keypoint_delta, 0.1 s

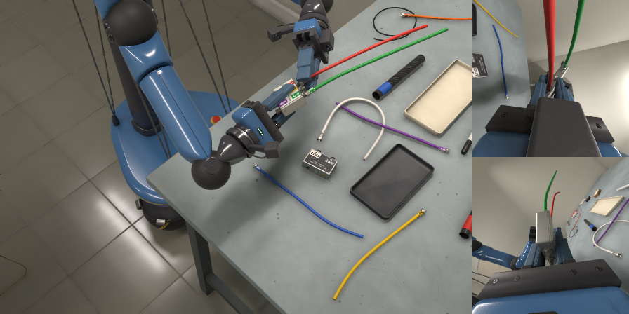R 103 710 629, 71 -15 69, 54 75 -39, 24. L 137 706 669, -17 13 -98, -45 -89 -4, 21. Base. Camera 932, -1 83 56, 100 1 0

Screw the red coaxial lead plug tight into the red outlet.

R500500500513517491488482509 L491479495522543499515544517 B500500500
